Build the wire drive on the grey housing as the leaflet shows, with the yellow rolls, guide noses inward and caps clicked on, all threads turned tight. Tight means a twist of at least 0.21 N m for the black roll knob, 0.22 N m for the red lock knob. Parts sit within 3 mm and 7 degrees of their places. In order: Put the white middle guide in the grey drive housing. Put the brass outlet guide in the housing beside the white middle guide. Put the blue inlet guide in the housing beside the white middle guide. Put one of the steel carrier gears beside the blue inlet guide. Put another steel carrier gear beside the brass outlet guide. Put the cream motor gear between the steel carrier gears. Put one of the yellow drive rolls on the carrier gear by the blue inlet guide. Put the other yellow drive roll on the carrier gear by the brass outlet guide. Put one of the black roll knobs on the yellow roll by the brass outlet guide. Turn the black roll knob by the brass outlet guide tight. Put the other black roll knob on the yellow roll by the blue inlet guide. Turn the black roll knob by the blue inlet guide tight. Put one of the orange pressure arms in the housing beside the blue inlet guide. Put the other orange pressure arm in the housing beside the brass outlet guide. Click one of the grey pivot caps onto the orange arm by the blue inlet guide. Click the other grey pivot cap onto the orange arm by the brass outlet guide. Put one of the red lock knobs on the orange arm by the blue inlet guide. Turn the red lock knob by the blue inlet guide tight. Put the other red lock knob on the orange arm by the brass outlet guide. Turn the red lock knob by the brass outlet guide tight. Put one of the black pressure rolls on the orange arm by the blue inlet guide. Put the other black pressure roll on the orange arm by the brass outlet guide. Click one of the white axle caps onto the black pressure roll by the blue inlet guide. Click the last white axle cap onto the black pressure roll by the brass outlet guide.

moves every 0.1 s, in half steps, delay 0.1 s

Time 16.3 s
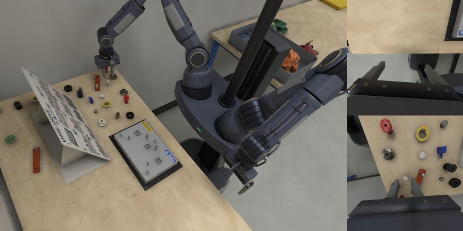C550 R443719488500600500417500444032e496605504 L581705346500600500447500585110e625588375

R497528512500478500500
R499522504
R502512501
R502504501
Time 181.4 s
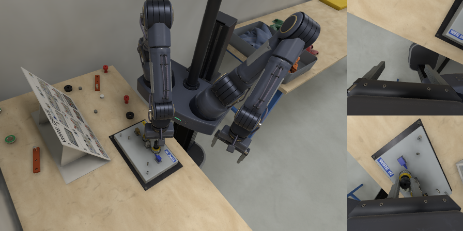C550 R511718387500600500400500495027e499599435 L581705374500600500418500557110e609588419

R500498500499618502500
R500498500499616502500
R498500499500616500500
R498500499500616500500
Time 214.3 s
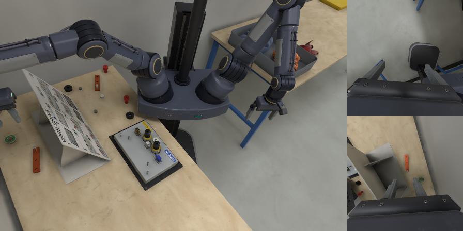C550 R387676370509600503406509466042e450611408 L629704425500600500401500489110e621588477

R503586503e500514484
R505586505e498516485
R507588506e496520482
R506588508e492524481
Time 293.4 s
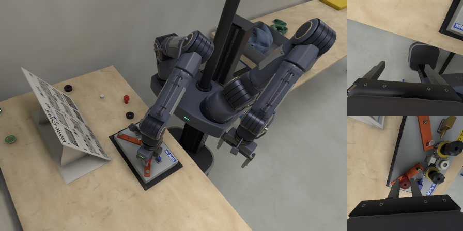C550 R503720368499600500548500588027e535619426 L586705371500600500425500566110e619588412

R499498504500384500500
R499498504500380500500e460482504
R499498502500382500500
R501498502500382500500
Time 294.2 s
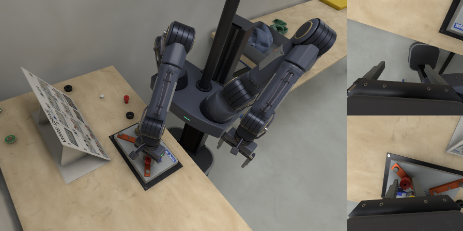C550 R503720368500600499412500547037e518612428 L586705371500600500425500566110e619588412

R501498502500384500500
R499498504500382500500
R499498504500384500500
R499498504500382500500
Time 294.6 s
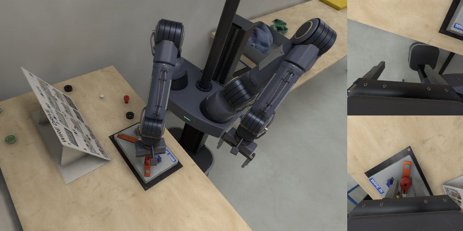C550 R503720368500600500406500467037e509612429 L586705371500600500425500566110e619588412

R501500502500382500500
R499500502500382500500e462508503
R499498502500384500500
R499498504500382500500
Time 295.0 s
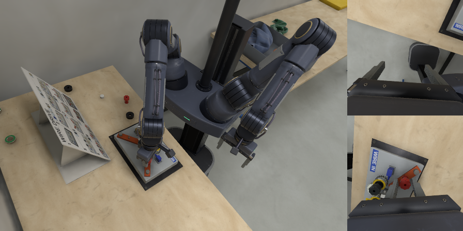C550 R503720368500600500462500408037e500613429 L586705371500600500425500566110e619588412

R499498504500384500500
R499500502500380500500
R501498502501382498500
R499498502501390498483
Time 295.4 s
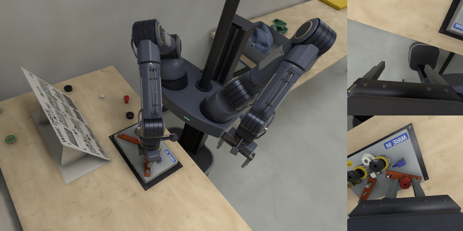C550 R503720368500600501543501410037e492615430 L586705371500600500425500566110e619588412

R499498504498436499500
R501500502498490499500
R501500502500550500500e521492497
R499500502500594500500
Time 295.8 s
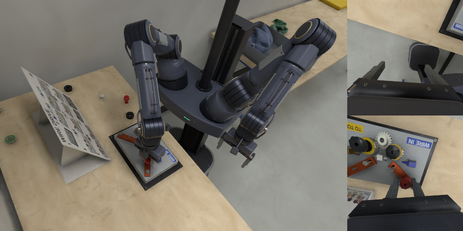C550 R503720368500600500580500440028e487617430 L586705371500600500425500566110e619588412

R499500502500616500500
R499500502500620500500
R499500502500620500490
R499500502500616500500
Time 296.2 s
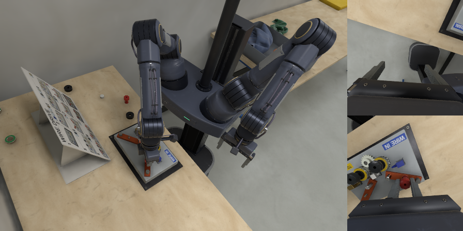C550 R503720368501600500519500402027e494614430 L586705371500600500425500566110e619588412

R499500502500616500500e549490496
R499500502500620500500
R499500502502618501500
R499500502502618501500
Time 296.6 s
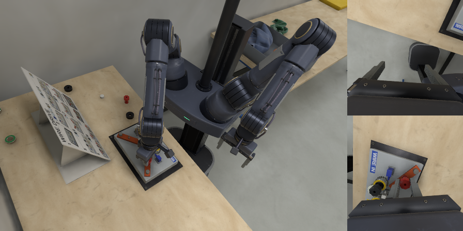C550 R503720368501600499440500420027e503612429 L586705371500600500425500566110e619588412

R499500502500616500500
R499500502500618500500
R499500502500618500500
R499500502500616500500
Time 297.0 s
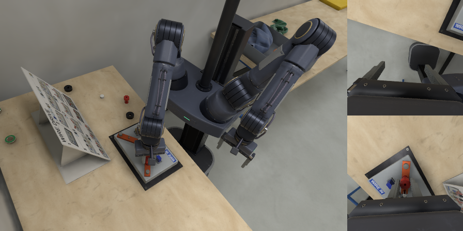C550 R503720368500600500400500492027e511612428 L586705371500600500425500566110e619588412

R499500502500616500500e551508493
R499500502500618500500
R499500502500618500500
R499500502500616500500
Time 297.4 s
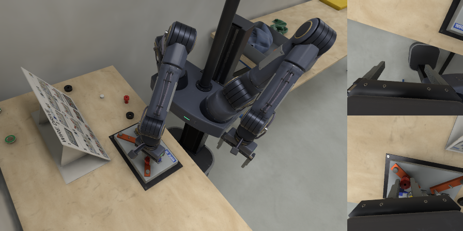C550 R503720368500600499427501568027e521613427 L586705371500600500425500566110e619588412

R499500502500618500500
R499500502500616500500
R499500502500618500500e549526494
R499500502502610501500
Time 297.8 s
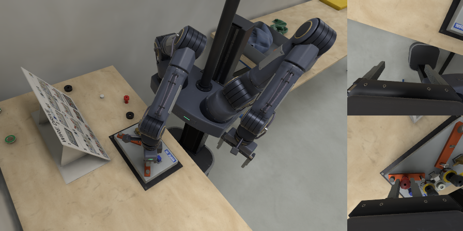C550 R503720368500600500501500600027e530616426 L586705371500600500425500566110e619588412

R499500502502570501500
R499500502500528500500
hold
hold
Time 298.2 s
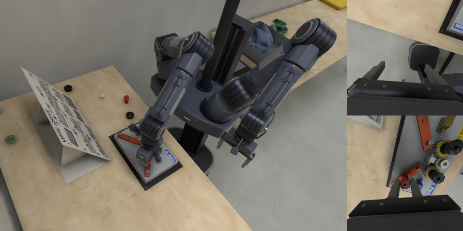C550 R503720368500600500552500585027e536619425 L586705371500600500425500566110e619588412

R499500502500494500510
R499500502500480500500
R499500502500442500500
R499500502500406500500
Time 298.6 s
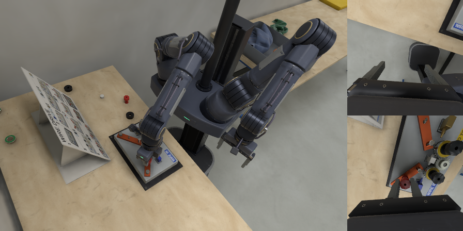C550 R503720368500600500548500588028e535619426 L586705371500600500425500566110e619588412

R499500504500386500500
R501498504500382500500
R501498504500382500500
R501498502500382500500
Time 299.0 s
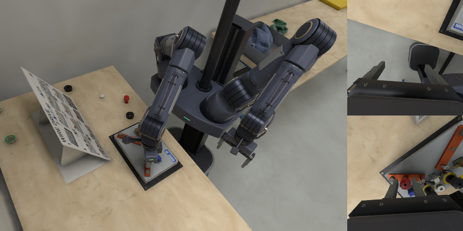C550 R503720368500600500476500597037e527615427 L586705371500600500425500566110e619588412

R499498502500382500500e460488504
R499498502500382500500
R499498502500384500500
R499500504500382500500
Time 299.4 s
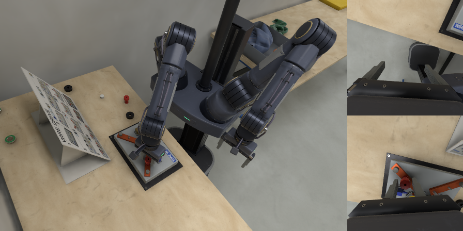C550 R503720368500600500412500548037e519613427 L586705371500600500425500566110e619588412

R499498502501382498500
R501498504501382498500
R499498502500384500500e460502504
R501498504498382499500
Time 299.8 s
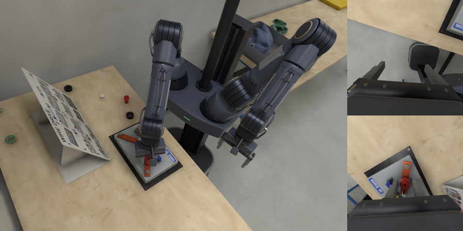C550 R503720368501600500406501467037e508612428 L586705371500600500425500566110e619588412

R501498502500382500500
R499498502500382500500
R499500502500384500500
R499500504500384500500e464508503
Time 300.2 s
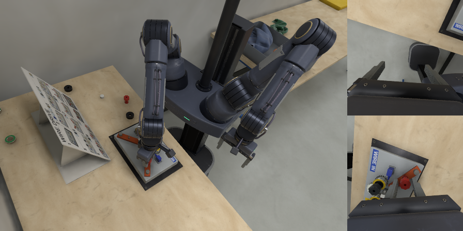C550 R503720368500600500462500407037e499613429 L586705371500600500425500566110e619588412

R499498504500382500500
R501498502500382500500
R499500502500382500500
R499500502498390499483
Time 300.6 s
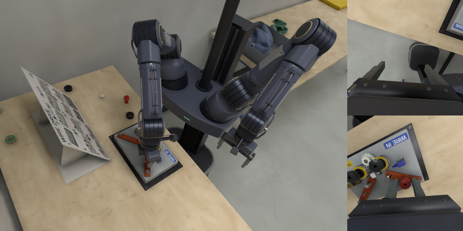C550 R503720368500600501543501410037e492615430 L586705371500600500425500566110e619588412

R499498504499434498500
R501498504501490498500
R499498502500550500500
R499500502500592500500
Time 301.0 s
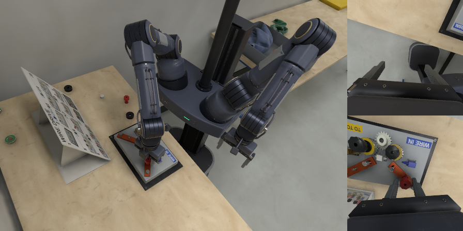C550 R503720368501600501579500439035e487617430 L586705371500600500425500566110e619588412

R499500502500614500500e542484497
R499500502500618500500
R499500502499620502500
R499500502500618500490
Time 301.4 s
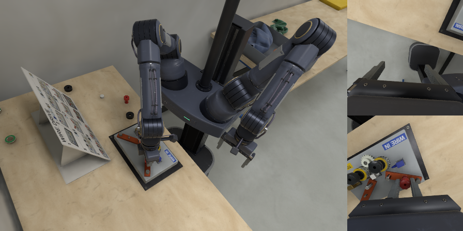C550 R503720368501600500519500402028e494614430 L586705371500600500425500566110e619588412

R499500502500620500500
R499500502502616501500
R499500502502618501500
R499500502500618500500
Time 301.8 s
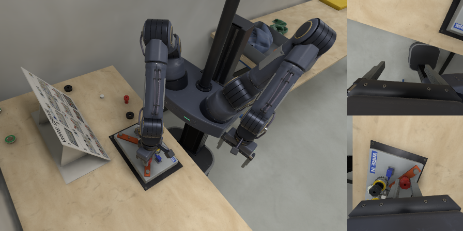C550 R503720368501600500440500420028e502612429 L586705371500600500425500566110e619588412

R499500502500616500500e551500495
R499500502500618500500
R499500502500618500500
R499500502500620500500
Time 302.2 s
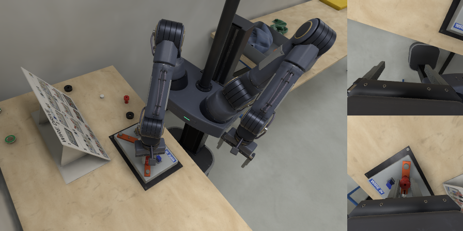C550 R503720368500600499400500490027e512612428 L586705371500600500425500566110e619588412

R499500502500620500500
R499500502500620500500
R499500502500618500500
R499500502500618500500e551516493
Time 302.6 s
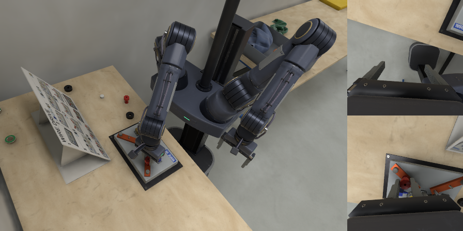C550 R503720368500600499426500568027e521613427 L586705371500600500425500566110e619588412

R499500502500618500500
R499500502500616500500
R499500502500616500500
R499500502500610500500
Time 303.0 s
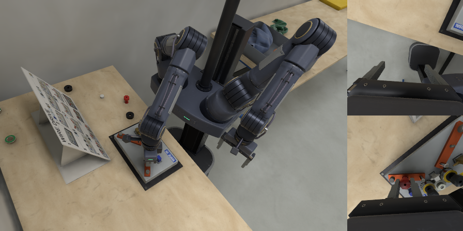C550 R503720368500600500502500600027e530616426 L586705371500600500425500566110e619588412

R499500502500572500500
hold
hold
hold
